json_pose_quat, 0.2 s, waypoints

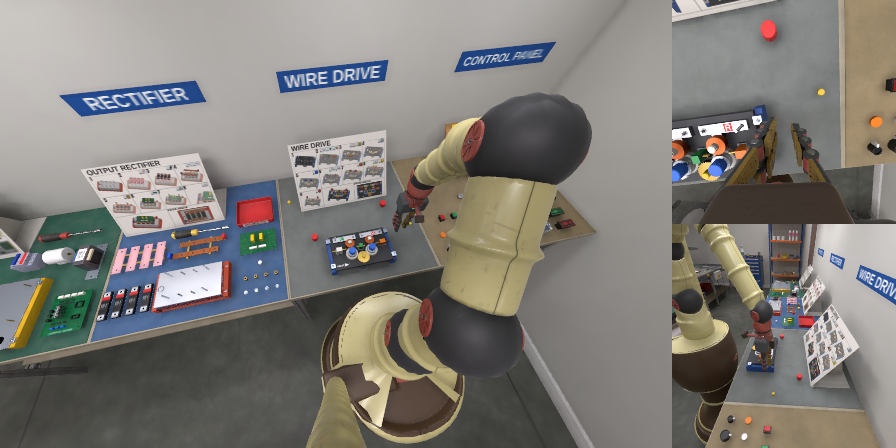R 428 -183 954, 0 2 -100, -11 -99 -2, 23. Base. Camera 41 174 1730, 50 -12 -86, -23 -97 0
{"arm": {"position": [0.428, -0.183, 0.954], "rotation": [0.008, -0.998, 0.056, 0.001], "gripper": 0.023}, "base": [0.000, 0.000, 0.000]}

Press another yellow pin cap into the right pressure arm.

{"arm": {"position": [0.449, -0.227, 0.935], "rotation": [0.001, -1.000, 0.023, -0.001]}}
